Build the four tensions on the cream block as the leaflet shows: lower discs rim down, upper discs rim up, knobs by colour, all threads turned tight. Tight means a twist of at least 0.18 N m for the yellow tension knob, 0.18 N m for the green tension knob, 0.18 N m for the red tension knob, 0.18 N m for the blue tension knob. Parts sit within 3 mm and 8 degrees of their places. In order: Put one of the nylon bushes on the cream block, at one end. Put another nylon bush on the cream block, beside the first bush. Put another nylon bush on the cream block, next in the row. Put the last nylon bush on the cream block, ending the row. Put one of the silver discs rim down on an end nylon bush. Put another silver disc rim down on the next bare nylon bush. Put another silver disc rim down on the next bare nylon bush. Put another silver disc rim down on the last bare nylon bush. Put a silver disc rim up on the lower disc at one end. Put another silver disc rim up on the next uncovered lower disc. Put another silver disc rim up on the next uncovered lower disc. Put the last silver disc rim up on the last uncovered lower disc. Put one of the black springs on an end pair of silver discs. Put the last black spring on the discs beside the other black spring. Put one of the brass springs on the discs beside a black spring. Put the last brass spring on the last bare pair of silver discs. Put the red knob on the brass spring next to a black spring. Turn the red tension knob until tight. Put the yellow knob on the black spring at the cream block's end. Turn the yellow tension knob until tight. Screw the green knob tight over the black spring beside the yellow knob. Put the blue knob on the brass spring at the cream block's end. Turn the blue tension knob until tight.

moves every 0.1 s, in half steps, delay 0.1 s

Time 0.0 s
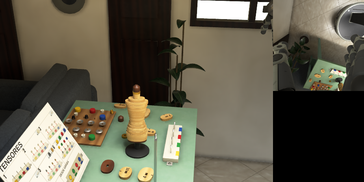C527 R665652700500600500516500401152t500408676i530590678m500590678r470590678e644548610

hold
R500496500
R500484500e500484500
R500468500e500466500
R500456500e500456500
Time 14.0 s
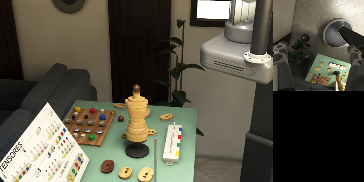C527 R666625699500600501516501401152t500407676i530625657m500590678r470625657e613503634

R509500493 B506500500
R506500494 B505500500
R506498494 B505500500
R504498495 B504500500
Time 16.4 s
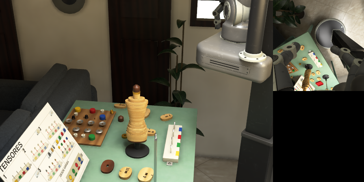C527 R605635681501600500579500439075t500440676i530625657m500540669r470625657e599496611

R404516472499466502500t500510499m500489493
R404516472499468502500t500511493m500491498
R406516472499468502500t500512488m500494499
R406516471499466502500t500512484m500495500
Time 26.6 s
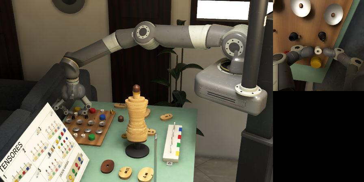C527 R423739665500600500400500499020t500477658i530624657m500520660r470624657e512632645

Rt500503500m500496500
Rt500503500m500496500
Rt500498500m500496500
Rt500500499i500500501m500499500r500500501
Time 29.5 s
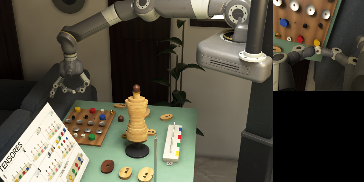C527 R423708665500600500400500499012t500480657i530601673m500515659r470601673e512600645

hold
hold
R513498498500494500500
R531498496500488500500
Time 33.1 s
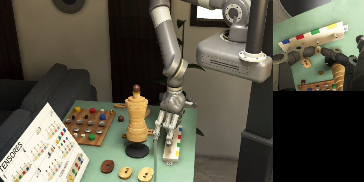C527 R537717592501600500445500416012t500480657i530601673m500515659r470601673e525582665

R490522452500526500500
R493522468500516500500
R496516482499508502500
hold
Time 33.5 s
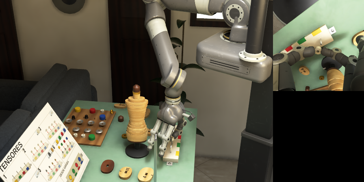C527 R535722581501600500430501428012t500480657i530601673m500515659r470601673e520595660

hold
hold
hold
hold
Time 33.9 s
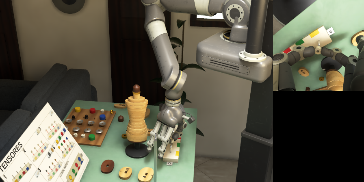C527 R535723580500600500429500429012t500480657i530601673m500515659r470601673e520596659

R498502499
R497504497
R497506497501502498500
R498508499
R500510500500500500500
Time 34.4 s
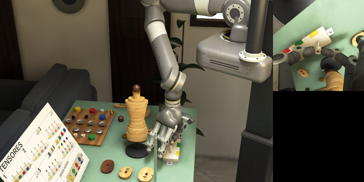C527 R534723580500600500429500430012t500480657i530601673m500515659r470601673e520597659

R500510500
R500510500
R500510500
R500510500
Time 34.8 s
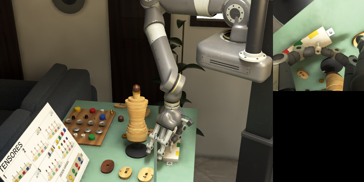C527 R534726580500600500429500430012t500480657i530601673m500515659r470601673e520599658

R500510500
R500510500
R500510500
R500510500
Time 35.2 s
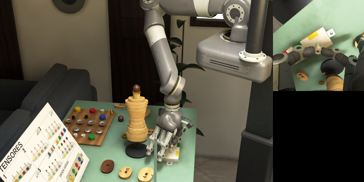C527 R534728580500600500429500430012t500480657i530601673m500515659r470601673e519600658

R500510500
R500510500
R502510501
R502512501
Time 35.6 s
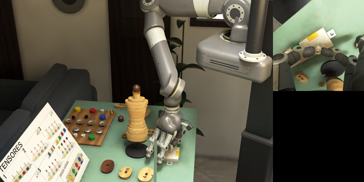C527 R534730580500600500429500430012t500480657i530601673m500515659r470601673e519602658

R500510500
R500510500
R500510500
R500510500
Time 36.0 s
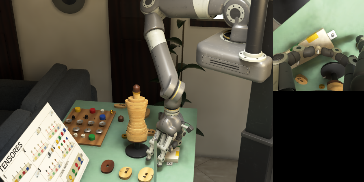C527 R534733580500600500429500430012t500480657i530601673m500515659r470601673e519604657

R500510500t500503499i500499500m500497500r500499500
R500510500
R500510500
hold
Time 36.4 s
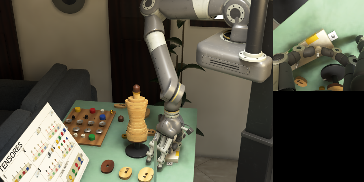C527 R534735580500600500429500430012t500480657i530600674m500516660r470600674e519606657

Rt500503499m500495498
hold
hold
Rt500502499m500497499
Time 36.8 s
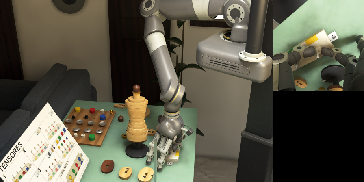C527 R534736580500600500429500430012t500480657i530600673m500516660r470600673e519606657

Rt500500499m500501500
Rt500498500m500502500
Rt500497500m500503500
Rt500496500m500504500
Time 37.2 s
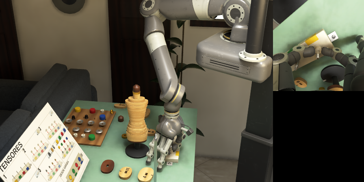C527 R534736580500600500429500430014t500480657i530600673m500517661r470600673e519606657

Rt500495500i500507496m500505500r500507496
Rt500497500i500514492r500514492
Ri500515491r500515491
Ri500513491r500513491
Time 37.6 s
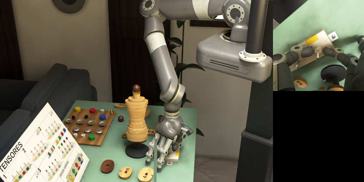C527 R534736580500600500429500430023t500475657i530605670m500522661r470605670e519606657

Rt500500501i500511492r500511492
Ri500509493r500509493
Rm500500499
R500490500i500504497r500504497
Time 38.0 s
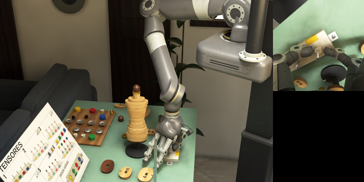C527 R534736580500600500429500430024t500475658i530621660m500523661r470621660e519606657

R500474500
R501458503500498500500
R504446508500496500500
R505448521500488500500
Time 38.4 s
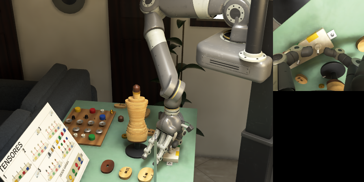C527 R534731580500600500429500429024t500475658i530625657m500523660r470625657e519602658

R510462538500478500500
R515476552500470500500e521442529
R516484561501466498500e525442530
R514490567501464498500
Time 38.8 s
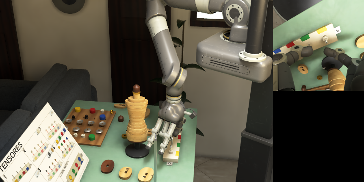C527 R536722588500600500441500419024t500475658i530625657m500523660r470625657e522589662

R510494572500462500500
R508496577500464500500
R503498586500464500500
R494500593500468500500
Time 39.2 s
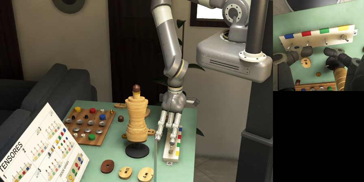C527 R539720603500600500467500406024t500475658i530625657m500523660r470625657e529576668

R483502600501474498500
R470502600501482498500
R455504596502492501500
R442506590502500501500
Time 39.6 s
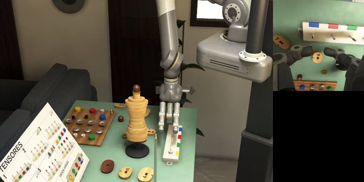C527 R535720625500600499487499401024t500475658i530625657m500523660r470625657e536563670

R433508580501508498500e471470456
R435506562501510498500
R450504539500510500500
R465502526502508501500
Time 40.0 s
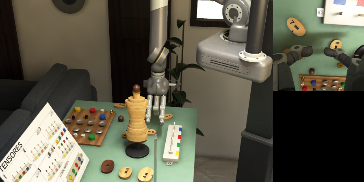C527 R522722642501600499484500401024t500475658i530625657m500523660r470625657e532556662

R471502521502506501500
R472504520500508500500e458496440
R469506521500508500500
R467504520502508501500
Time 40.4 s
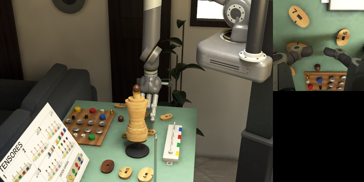C527 R515723648500600499478499402024t500475658i530625657m500523660r470625657e525555653

R468502518502508501500e438512384
R469502516500506500500e448518396
R465502515501506498500e470518436
R470504517501508498500e479518458
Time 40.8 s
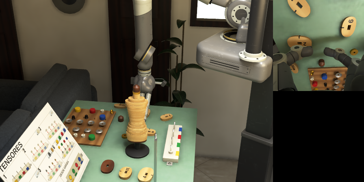C527 R507723652500600499472499404024t500475658i530625657m500523660r470625657e513558631

R470504519502510501500e480520456
R447506523502514501500e474534442
R418508534500522500500
R403510539500526500500
